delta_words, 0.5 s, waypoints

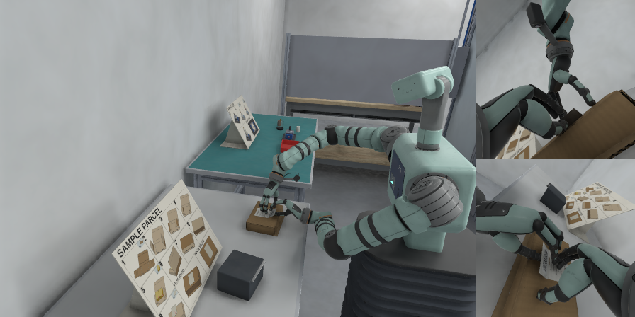R 152 736 1232, 5 100 -3, -69 1 -72, 50, tips 13 8 105, 18 71 105, 4 70 104. L 163 727 1199, -84 47 28, 47 88 -6, 14, tips 12 -25 104, 18 -51 105, 4 -51 105. Base. Camera 787, 1 38 92, 100 -2 0

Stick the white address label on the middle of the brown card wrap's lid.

R down 6 away 2 tipaway 0 open 1t500500500i500501500m500500501 L right 1 tipaway 0 open 4t501504501i500500500m500498501
